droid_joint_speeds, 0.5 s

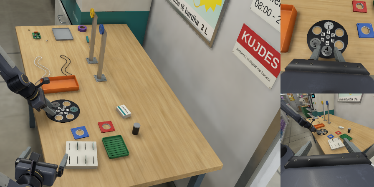R joints 40 -8 -3 127 61 76 50, 354 -237 245, 57 78 -27, 81 -58 2, 110. L joints 19 32 20 122 52 -22 101, 516 198 20, 62 -9 -78, -15 -99 -1, 45. Torso joints 495. Camera 126 -936 1109, 48 62 -61, 85 -49 18

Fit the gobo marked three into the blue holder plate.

[0.00, 0.00, 0.00, 0.00, 0.00, 0.00, 0.00, 0.00, -0.20, -0.14, -0.11, -0.01, 0.33, 0.08, -0.20, 0.57, 0.000]
